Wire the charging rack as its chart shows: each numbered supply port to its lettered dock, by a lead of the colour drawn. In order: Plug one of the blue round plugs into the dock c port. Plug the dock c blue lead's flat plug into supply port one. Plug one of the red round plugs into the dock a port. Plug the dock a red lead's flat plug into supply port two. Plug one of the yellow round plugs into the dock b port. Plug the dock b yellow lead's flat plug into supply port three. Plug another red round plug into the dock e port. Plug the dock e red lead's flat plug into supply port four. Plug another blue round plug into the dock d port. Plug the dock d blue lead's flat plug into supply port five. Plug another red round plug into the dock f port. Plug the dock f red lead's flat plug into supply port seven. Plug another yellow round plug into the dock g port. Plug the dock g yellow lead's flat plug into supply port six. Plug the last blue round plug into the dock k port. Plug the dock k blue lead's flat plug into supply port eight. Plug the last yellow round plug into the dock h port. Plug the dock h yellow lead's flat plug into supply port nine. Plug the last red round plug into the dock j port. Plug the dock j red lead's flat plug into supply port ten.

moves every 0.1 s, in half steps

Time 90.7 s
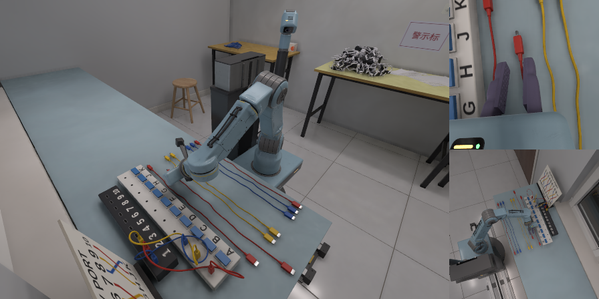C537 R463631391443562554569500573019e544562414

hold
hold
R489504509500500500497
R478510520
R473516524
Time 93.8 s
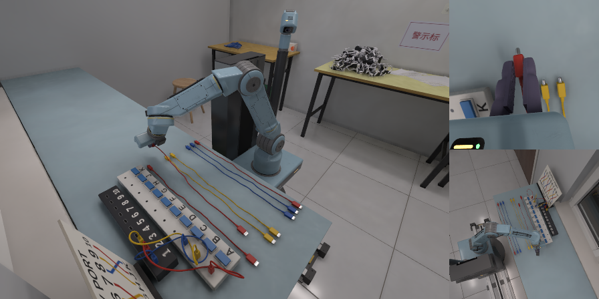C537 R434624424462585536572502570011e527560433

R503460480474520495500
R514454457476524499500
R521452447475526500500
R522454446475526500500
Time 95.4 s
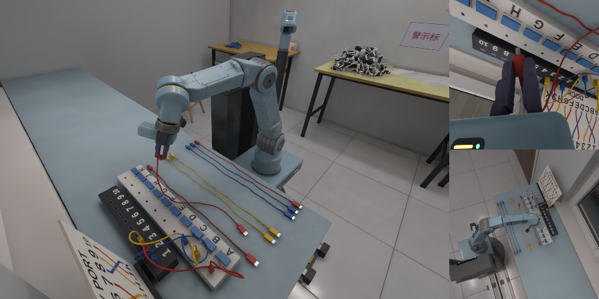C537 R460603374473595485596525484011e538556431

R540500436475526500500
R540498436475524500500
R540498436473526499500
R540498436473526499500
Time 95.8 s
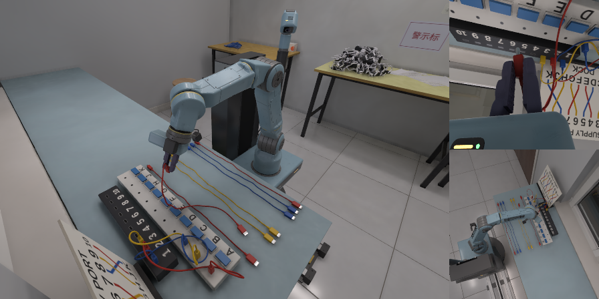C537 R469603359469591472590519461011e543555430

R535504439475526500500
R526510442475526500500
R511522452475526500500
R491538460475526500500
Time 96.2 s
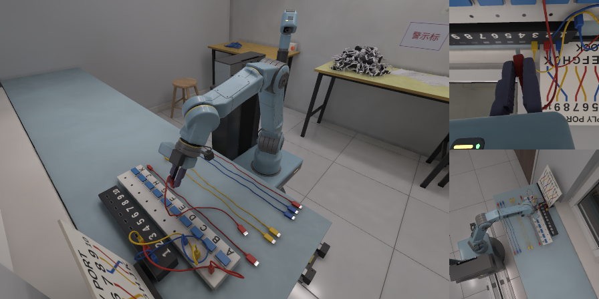C537 R473607348462585462580509441011e547555427

R480548466476524499500
R474550469479520499500
R473550473486514500500
R476550476493506501500
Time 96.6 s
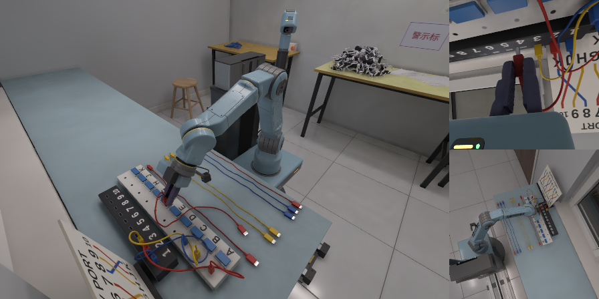C537 R468618341458579457572500431011e545558421

R480542480497502500500
R486528486
R493514493
R497506497
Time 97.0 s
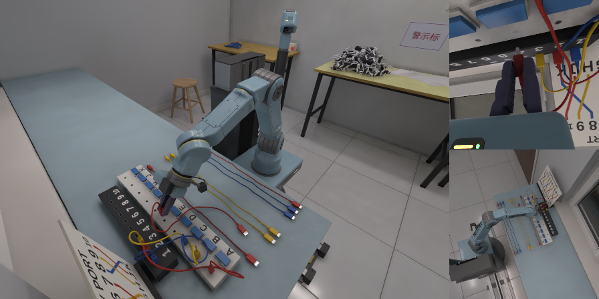C537 R465623338457579456572500430011e541561417

hold
hold
hold
R503510500497500503500
R504518501496500504500
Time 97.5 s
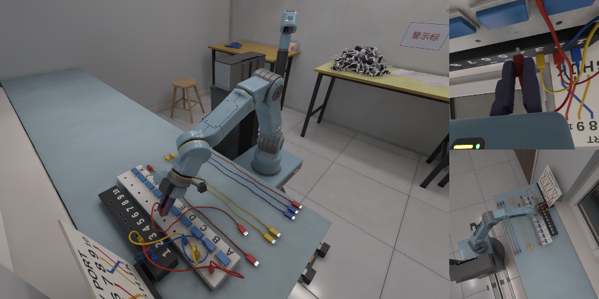C537 R465624338457578455572500430011e541561417

R503520500
R500518500
R500520500
R500520503
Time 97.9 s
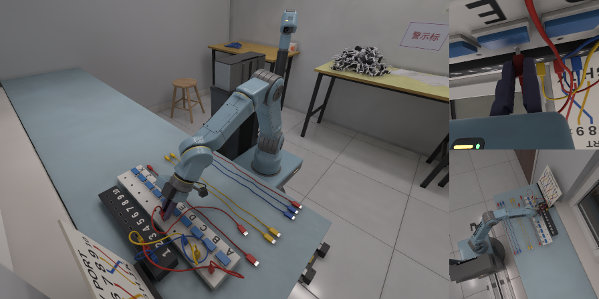C537 R465628338456577455572500430011e541562417

R500522500
R500524500
R500522500
hold
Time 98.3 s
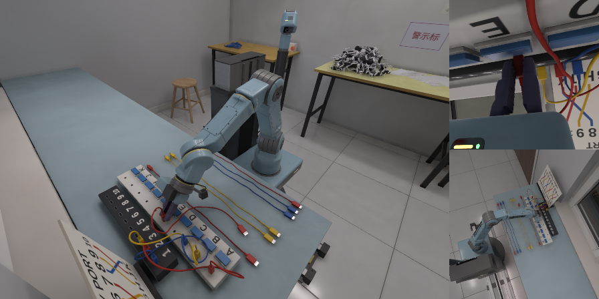C537 R465630338455577454572500430011e541562416

hold
R500504500
R500498500
R501496501
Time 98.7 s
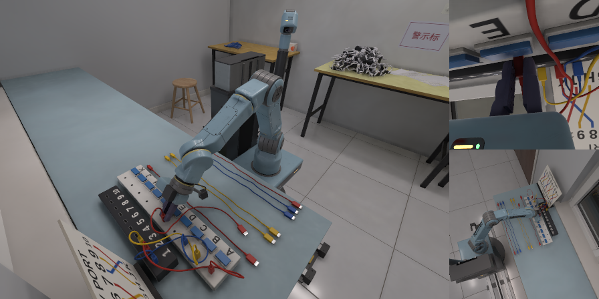C537 R465630338456577455572500430011e541562416

hold
hold
R501496501500500500510
R501496501500500500508
hold
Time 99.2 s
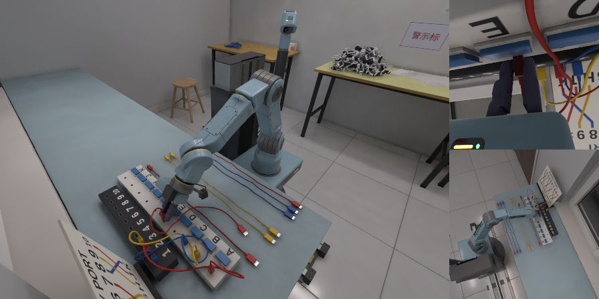C537 R466630338456577455572500430019e541562416

R500498500
hold
R501502499
R504498501
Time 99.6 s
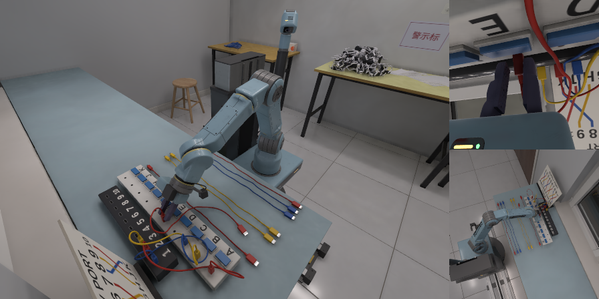C537 R466630339456577455572500430019e541562416

R507490507
R516474515
R526456525
R530446529500502497500
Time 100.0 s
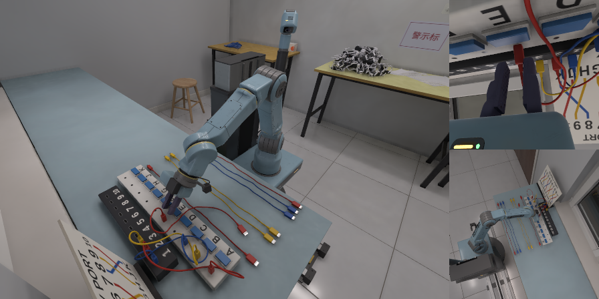C537 R469624342456577455572500430019e545558421

R529450531500508492500
R526460525500514483500
R521470521498518476500
R516478515497520472500
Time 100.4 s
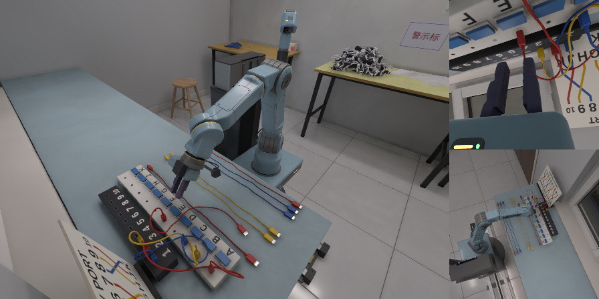C537 R475615348461582458564491424019e549555427

R516478513495522470500
R517478514497522469500
R516478515498522470500
R516478513498522470500
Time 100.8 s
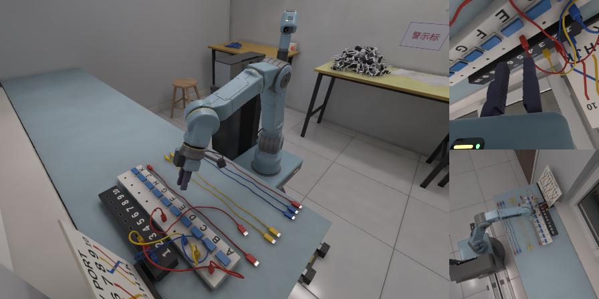C537 R479610351474588461547476415019e549554428

R518480510498522470500
R521486507498522470500
R527494501498522470500
R532498495497522469500
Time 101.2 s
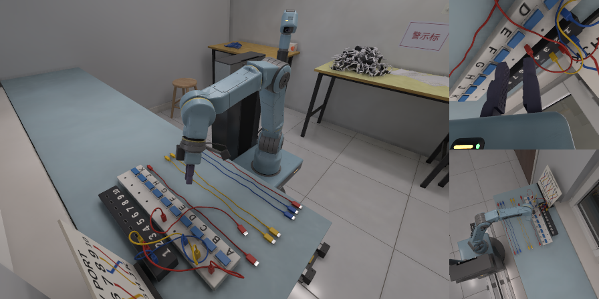C537 R484607352488592463525467409019e548555428

R534500491497522472500
R532500493497522472500
R534500491497522469500
R534500491497522469500
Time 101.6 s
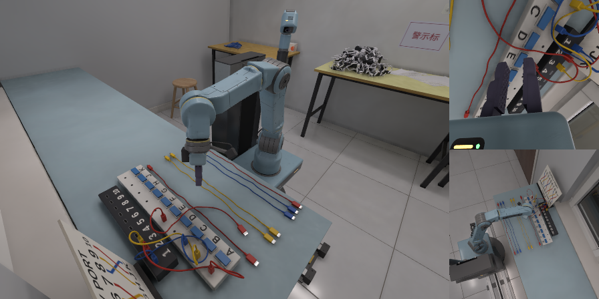C537 R491607351502592461501461408019e548555427

R534502491497520472500
R532504493497520472500
R528508494498522470500
R524516493497522469500
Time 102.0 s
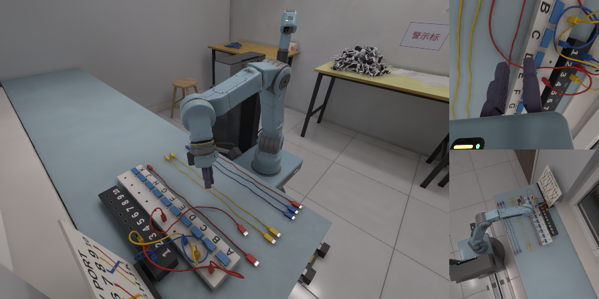C537 R498608349516589458477462410019e548555426

R523520494497522469500
R521524496498522470500
R520524494497522472500e492500503
R520524494497522472500
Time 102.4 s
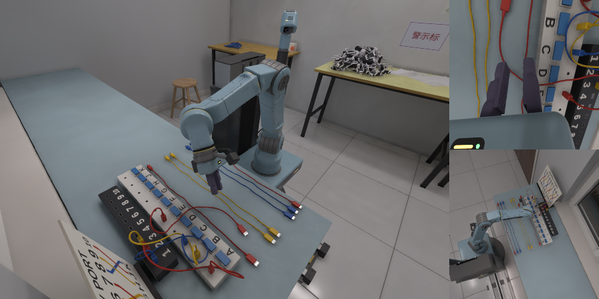C537 R503613347528583452454468417019e547556426

R521522496495522470500
R521522493497522469500
R520522494498522470500
R520524494497522472500
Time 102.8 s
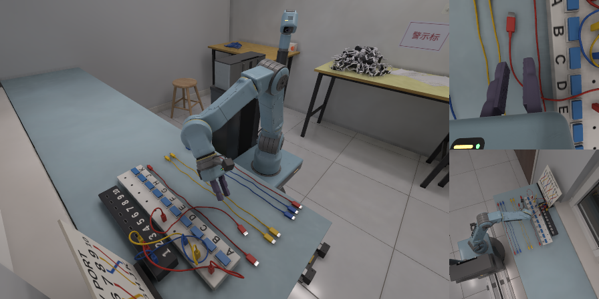C537 R507618346537575445435479427019e546556426

R520524494497522472500
R518522493498522470500
R518522493497522472500
R517528491498518476500
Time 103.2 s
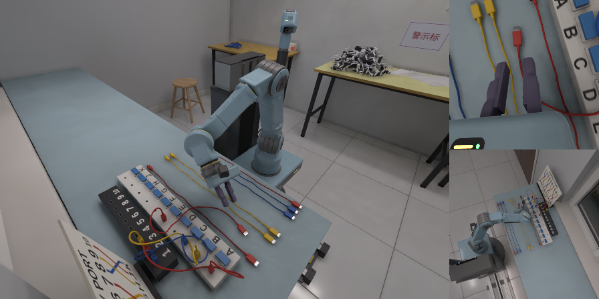C537 R511623344543565437420494440019e546556425

R515536490498510484500
R513538487497506492500
R510532490
R506520494
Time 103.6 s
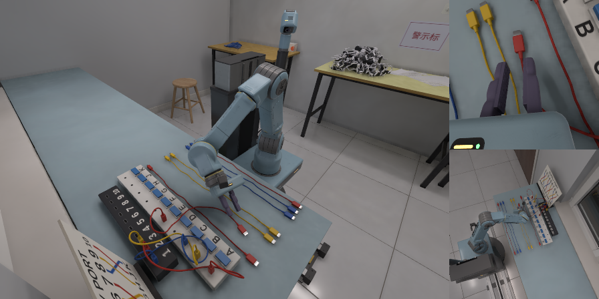C537 R514630342544560433417500445019e545558421

R501508499
hold
hold
R507504487501498499500
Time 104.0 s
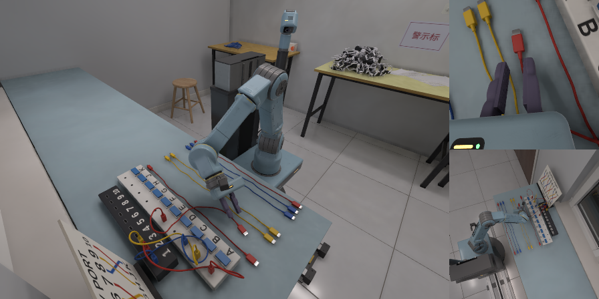C537 R515631342544560433417500445019e545558421

R514510474501496499500
R519516469500496500500
R521518470500496500500
R515518479
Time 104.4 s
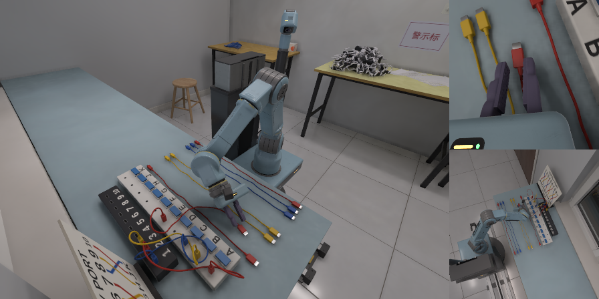C537 R518634336546560435418501442019e545561416

R507518487
R504514493
R504512496
R503506497
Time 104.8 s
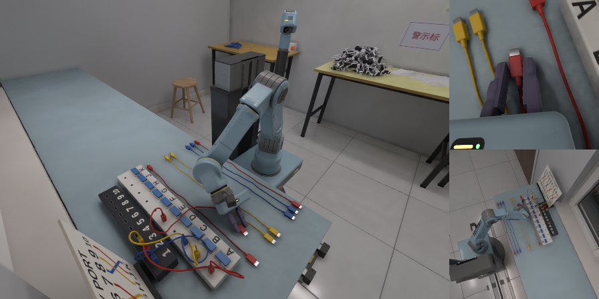C537 R519637334546560435418501442019e544562414

hold
hold
R501504499500500500481
hold
hold
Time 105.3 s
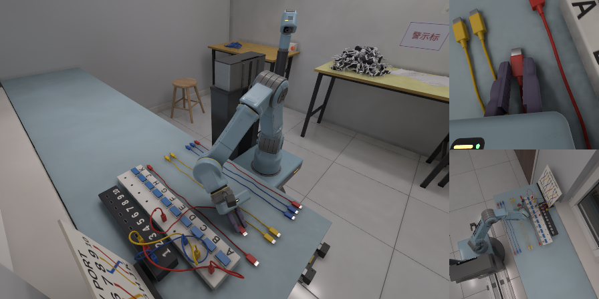C537 R519637333546560435418500442015e544562414

hold
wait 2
R501500499
R501492499
R500478500500498503500
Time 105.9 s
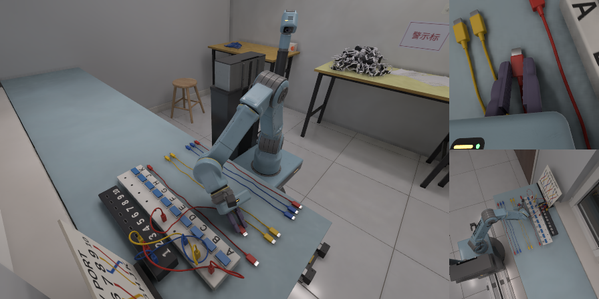C537 R520637333546560435418501442015e545562414

R497464500500496506500
R496452499502492510500
R493446499502486518500
R490446502502482524500
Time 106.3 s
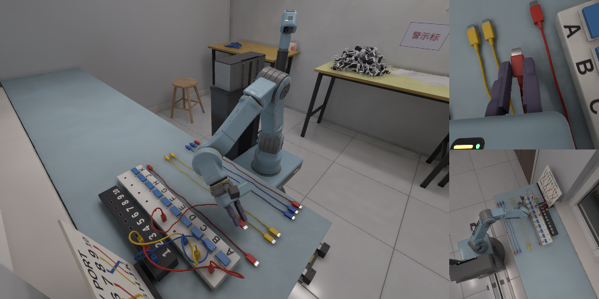C537 R519627333545565439423494437015e547560417

R489444500503478528500
R489444500502476530500
R489442500502476530500
R487442502502478530500
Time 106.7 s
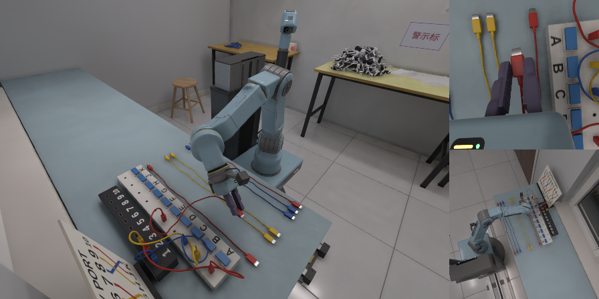C537 R516615334540575447438480424015e549558420

R487444499503478531500
R480452497502478530500
R470464496502476530500
R458476495502476530500
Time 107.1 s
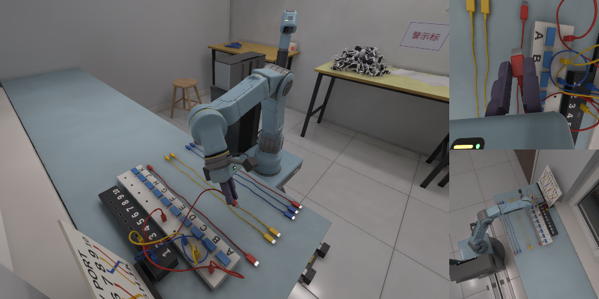C537 R512604333530584455458469415015e549558419

R446490492502478530500
R438500492503478531500
R436504491503476531500
R436502491502476530500
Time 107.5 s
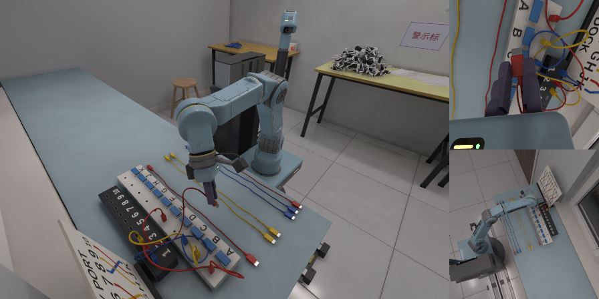C537 R499603332517590461482463409015e543563413

R435502492502478530500
R435500492502478530500
R436502491502478530500
R435502489503478531500
